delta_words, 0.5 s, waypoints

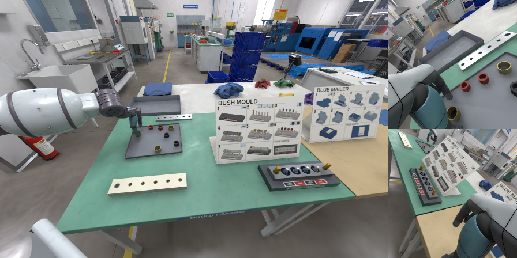R 802 341 231, -1 100 0, -69 -1 72, 45, tips 21 13 153, 21 103 155, 9 54 93. L -311 461 562, 0 100 0, 9 0 -100, 35, tips 21 -20 153, 21 -96 155, 9 -55 93. Base. Head 26 39. Camera 1374, 0 64 77, 100 0 0

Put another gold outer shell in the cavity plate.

R right 0 open 1t500500500i500500500m500500500 L left 20 down 8 away 11 tipaway 0 close 1t500500500i500500500m500500500
